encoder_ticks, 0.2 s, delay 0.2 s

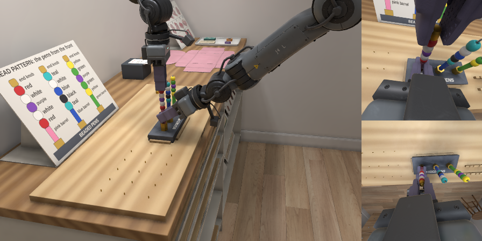R joints 52 4 -93 81 -77 -36 158, 328 45 186, 0 0 -100, 9 -100 0, 17. L joints -28 -6 -23 79 16 6 -7, 328 45 86, 84 -13 -53, -15 -99 0, 10. Torso joints 745. Base. Camera 65 935 502, 21 -88 -42, -98 -21 -4
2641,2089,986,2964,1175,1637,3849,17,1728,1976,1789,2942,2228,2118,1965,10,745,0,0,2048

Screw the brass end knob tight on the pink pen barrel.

2666,2084,952,2969,1193,1664,3739,24,1727,1976,1789,2942,2227,2119,1965,0,745,0,0,2048
